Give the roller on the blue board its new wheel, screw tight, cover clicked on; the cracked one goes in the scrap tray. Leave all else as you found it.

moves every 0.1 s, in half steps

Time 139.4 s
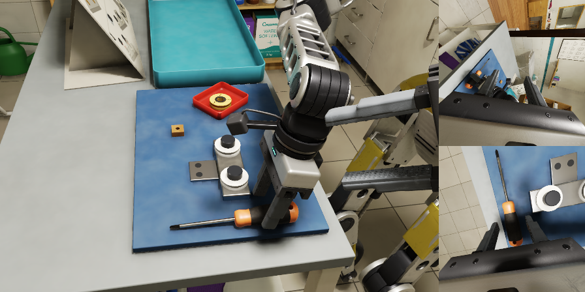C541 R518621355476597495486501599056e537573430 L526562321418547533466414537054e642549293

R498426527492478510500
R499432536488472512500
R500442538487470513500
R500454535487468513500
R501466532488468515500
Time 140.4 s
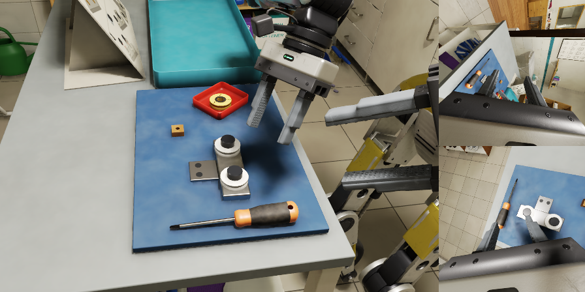C541 R519598372466584458434511575056e523572464 L526562321418547533466414537054e642549293

R503486528487468513500
R503484528487468513500
R502482529487468513500
R503484528487468513500
R504484530486468516500
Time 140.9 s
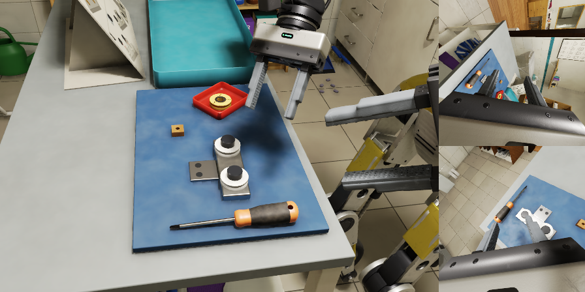C541 R520594380472573438414509550056e524573483 L526562321418547533466414537054e642549293

R504484530485468514500
R504484530487470513500
R505484527488472512500
R504488518492478510500
R501494513494486506500
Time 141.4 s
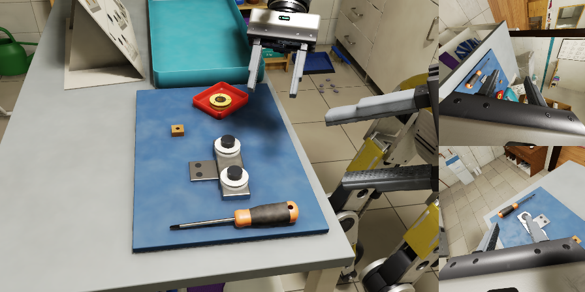C541 R521589388481563425403502525056e528572499 L526562321418547533466414537054e642549293

R501498506
hold
R500500500500500500500
hold
hold
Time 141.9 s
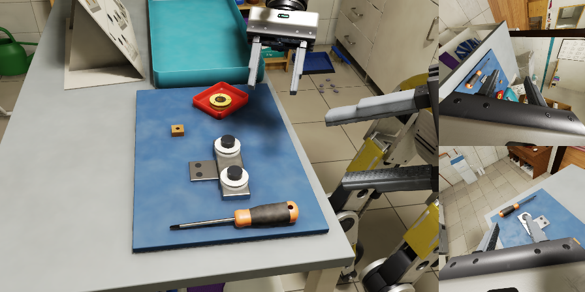C541 R521589388483562423403501522056e529572501 L526562321418547533466414537054e642549293

hold
hold
hold
hold
hold
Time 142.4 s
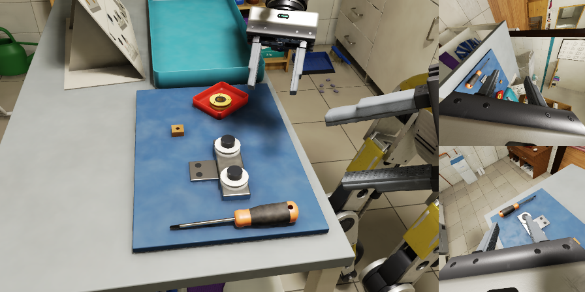C541 R521589388483562423403501523056e529572501 L526562321418547533466414537054e642549293

done
